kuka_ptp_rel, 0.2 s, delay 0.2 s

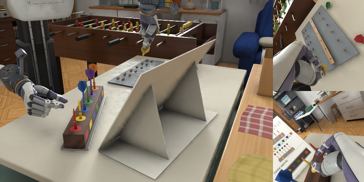R joints 4 34 -32 102 -34 -23 148, 583 -165 105, 63 73 -28, 76 -65 0, 7, tips 15 31 124, 15 63 126, 7 43 74, -10 40 66, -22 39 59. L joints 96 39 -110 90 -79 104 -18, 498 246 198, -14 -26 -96, 47 -87 17, 0, tips 15 -32 124, 18 -46 124, 6 -45 63, -11 -43 56, -22 -42 51. Torso joints 727. Base. Camera 1279 -425 448, -72 57 -40, 62 78 0

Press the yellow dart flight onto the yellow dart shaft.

R: PTP_REL {A1 0.04, A2 0.03, A3 -0.05, A4 0.06, A5 0.07, A6 -0.09, A7 -0.05}
R: GRIP(7.8)
L: PTP_REL {A1 1.33, A2 -4.54, A3 -1.70, A4 0.89, A5 -2.83, A6 -1.87, A7 -1.68}
